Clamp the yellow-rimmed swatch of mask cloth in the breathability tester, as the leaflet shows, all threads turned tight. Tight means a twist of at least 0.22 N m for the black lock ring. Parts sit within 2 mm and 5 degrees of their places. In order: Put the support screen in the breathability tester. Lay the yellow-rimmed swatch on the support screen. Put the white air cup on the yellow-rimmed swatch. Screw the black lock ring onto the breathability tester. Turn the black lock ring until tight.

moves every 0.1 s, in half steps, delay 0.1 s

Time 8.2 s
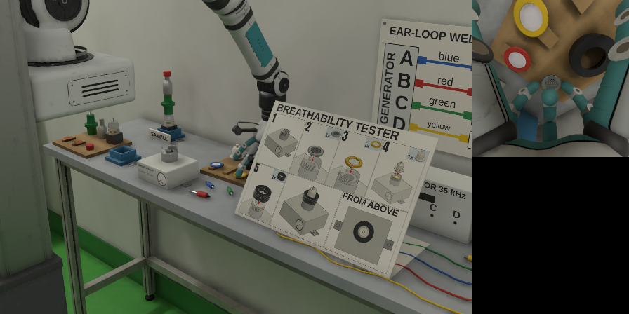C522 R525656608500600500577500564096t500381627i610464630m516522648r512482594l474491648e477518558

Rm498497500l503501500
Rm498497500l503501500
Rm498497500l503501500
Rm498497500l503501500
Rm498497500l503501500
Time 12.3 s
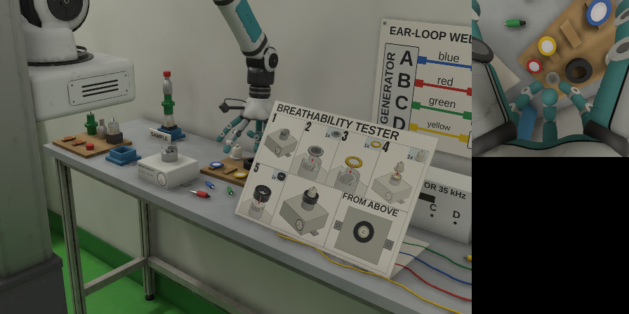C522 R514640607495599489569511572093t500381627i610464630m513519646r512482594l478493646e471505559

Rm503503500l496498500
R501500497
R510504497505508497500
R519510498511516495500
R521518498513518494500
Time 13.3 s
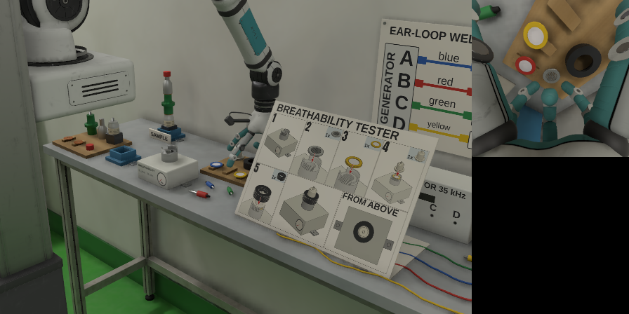C522 R520650608500600499580501560096t500381627i610464630m517523646r512482594l474491646e474509558

R501524497
R499520498
R499514498
R499510498
hold
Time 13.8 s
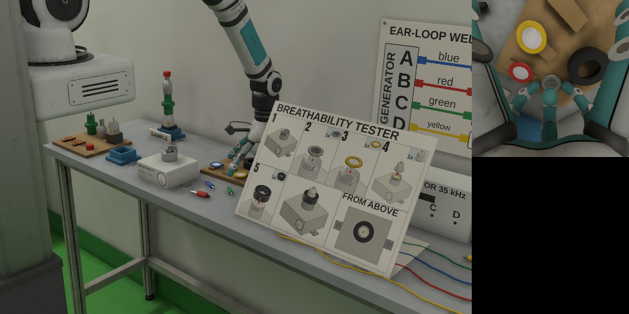C522 R520656608500600500580500560096t500381627i610464630m517523646r512482594l474491646e475515559

Rl499500501
Rl498500501
hold
Rm498497501
Rl503501501
Rl504500501
Rm498497500
Rm498497500l504500500
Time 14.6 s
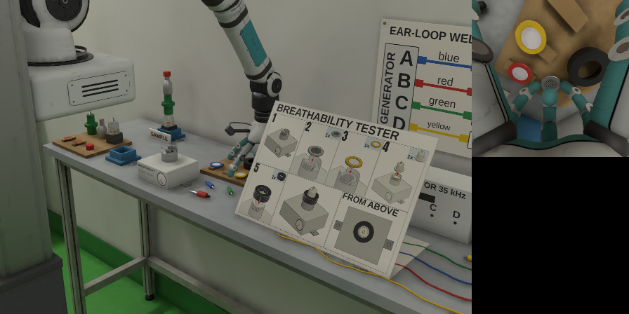C522 R520656608500600500580500560094t500381627i610464630m515520647r512482594l475492648e475515559

Rm498497500l504500500
Rm498497500
R498500496m497498500l503501500
Rm497498500l503501500
Rm496498500l503502500
hold
Rl503503500
Rm496498500
Rm497498500l504503500
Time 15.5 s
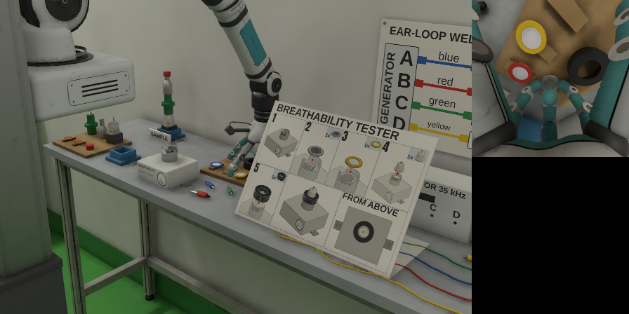C522 R520656608500600500580500560092t500381627i610464630m513518649r512482594l478493649e475515559

Rm495494497
hold
Rl502502499
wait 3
Rm496496498
hold
hold
R498502496
R498500496
R498498496
R500494496
R500492496m496495497
R501490497
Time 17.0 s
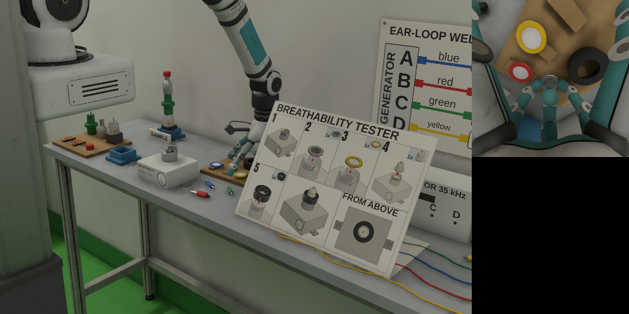C522 R520655608500600500580500560091t500381627i610464630m512516649r512482594l478493650e475514559

R499492498
Rm496497498
Rl504502499
hold
R501496497
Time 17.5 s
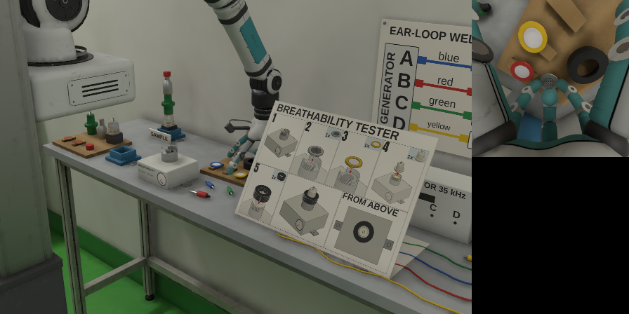C522 R520654608500600500580500560090t500381627i610464630m512515648r512482594l477492651e475513559

R501490497
R499478498
R499464498
R494454496499498498500
R480452496494492496500
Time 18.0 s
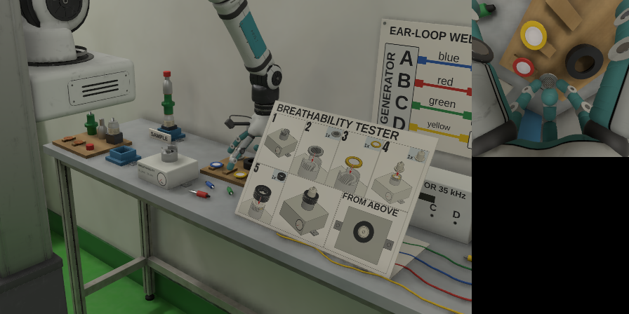C522 R520650608500600500580500560090t500381627i610464630m511514648r512482594l477492651e474510558

R465456497491486495500
R449460496488480494500
R437462495486476494500
R424462495486472494500
R415464494487468495500
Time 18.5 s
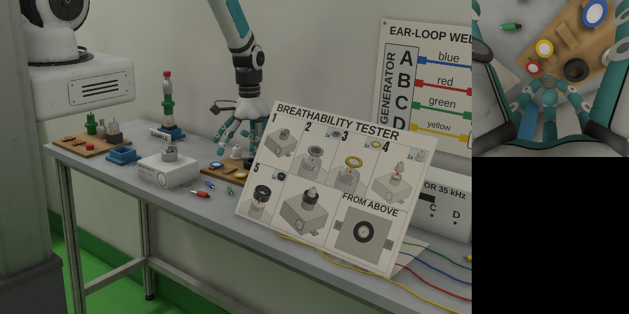C522 R511639607505600493572501570090t500381627i610464630m511514648r512482594l477492651e466497560

R409466495488466499500
R404470495492468502500
R403474496496468506500
R401476497500466509500
R401478497505468511500
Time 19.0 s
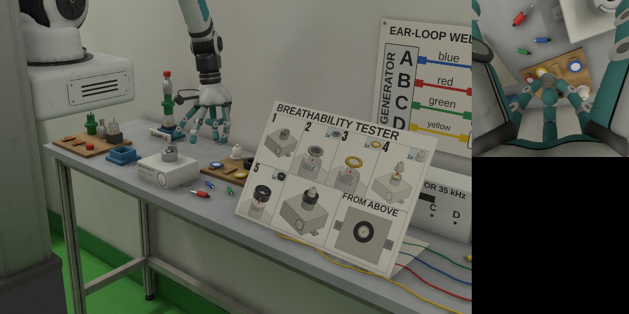C522 R484630607510599486545508589090t500381627i610464630m511514648r512482594l477492651e451484563

R403482496509470514500
R411484494511472513500
R420486496512476512500
R432488497510480511500
R450490498508484507500
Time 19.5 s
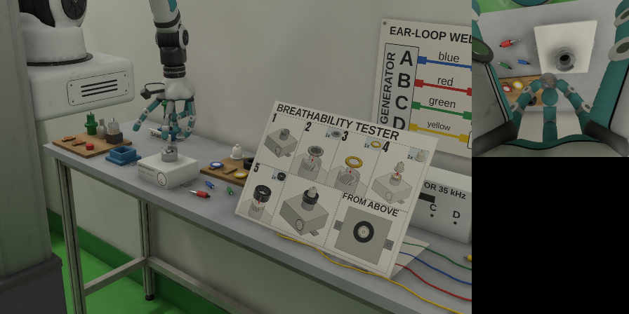C522 R458625607503600496517503598090t500381627i610464630m511514648r512482594l477492651e439474561

R472494498
R492496497
R500498496501500502500
R501498497
hold
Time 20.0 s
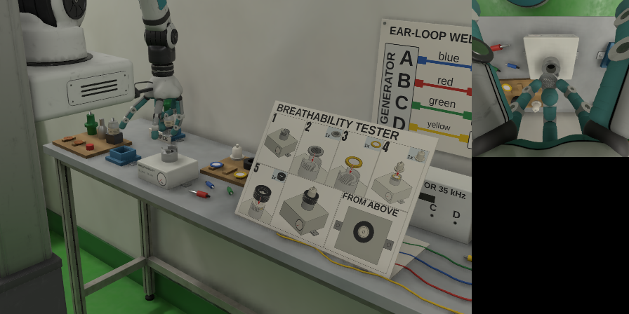C522 R451624607500600500510500599090t500381627i610464630m511514648r512482594l477492651e436472560

R499500498498500501500
R501508502491500509500
R503518507483500515500
R504524509480500519500
R503526507480500519500
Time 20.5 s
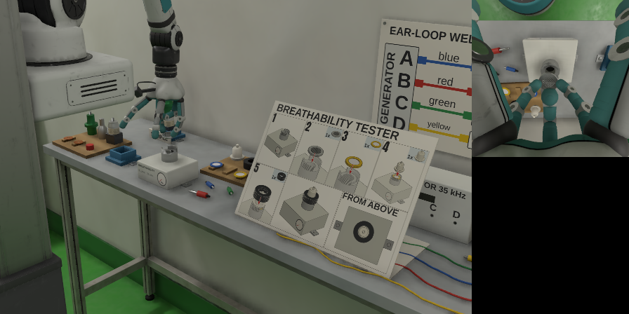C522 R451627608494600493510507599090t500381627i610464630m511514648r512482594l477492651e438476562

R502526504485500514500
R501526502491500509500
R502522499495502504500
R501516497
R501512497
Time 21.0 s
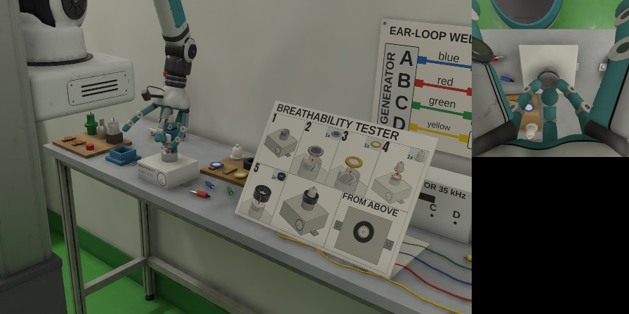C522 R451634609483597481509521597090t500381627i610464630m511514648r512482594l477492651e443488568

R501510497
R501508497
R499508498
hold
hold
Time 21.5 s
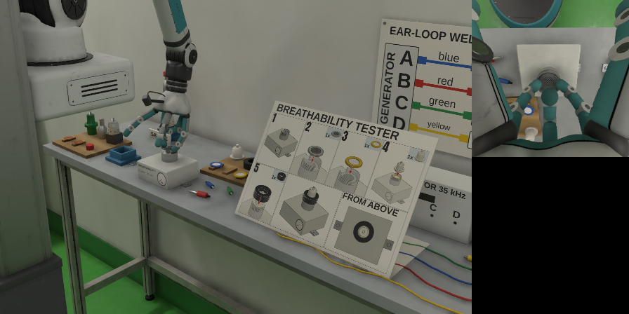C522 R451637609483597481509521597090t500381627i610464630m511514648r512482594l477492651e443490569

Rm496497498
Rm496496498
Rm502503500l497499500
hold
hold
Rm502503500l496499500
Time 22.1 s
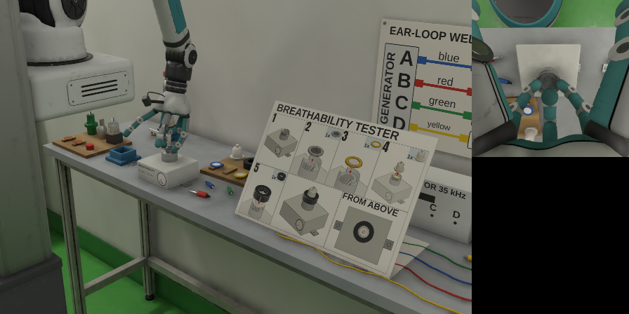C522 R451637609483597481509521597090t500381627i610464630m511515648r512482594l477492651e443491570

Rm502503500l496499500
Rm502503500l499500500
Rm502503500l498500500
Rm502503500l497499500
Rm502503500
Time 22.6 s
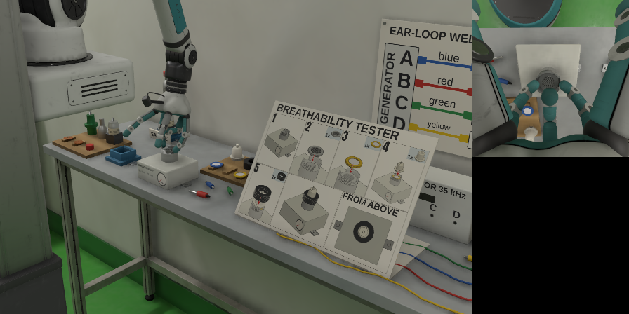C522 R451637609483597481509521597094t500381627i610464630m514519648r512482594l473490651e443491570

Rm502503500l497499500
Rm502503500l497499500
Rm502503500l497499500
Rm501502499l497500499
R501496497l498500499
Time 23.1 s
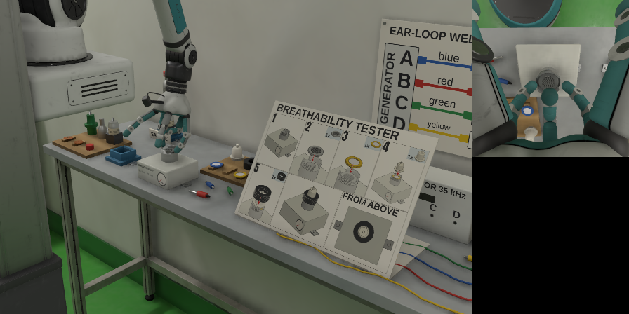C522 R451637609483597481509521597097t500381627i610464630m518524648r512482594l468489651e443491570

R501480497m500500499l499500499
R500462496500498500500l501500499
R502458495497492499500l502501499
R506466495495486498500l502501499
R511478495494478496500l502501499
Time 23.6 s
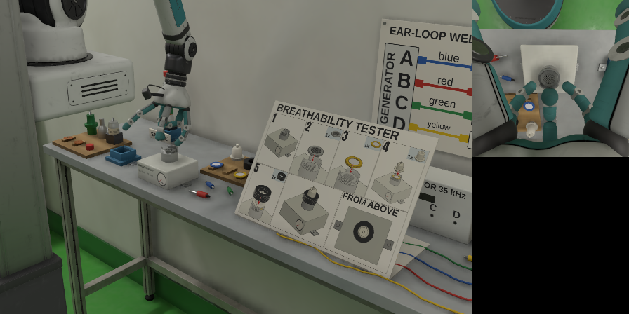C522 R451631609484597480507522597098t500381627i610464630m518525647r512482594l468489649e442486568

R514488491493470495500l502500499
R514492489493466495500l502500499
R516492488493466495500l502500499
R518494487492466493500
R519496489492464493500
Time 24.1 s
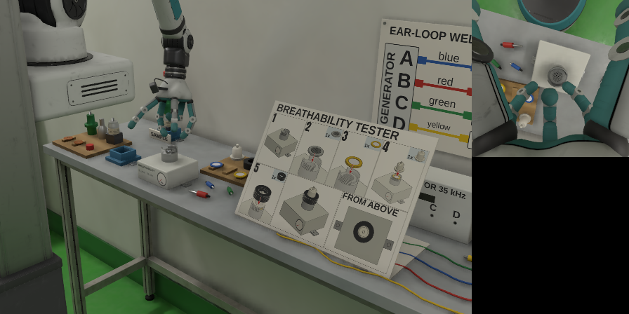C522 R455628607494595470481528594098t500381627i610464630m518525647r512482594l470490648e440485568

R518498491493464495500
R518498491495464494500
R520500490497464493500
R518500491497464493500
R518500491497464493500
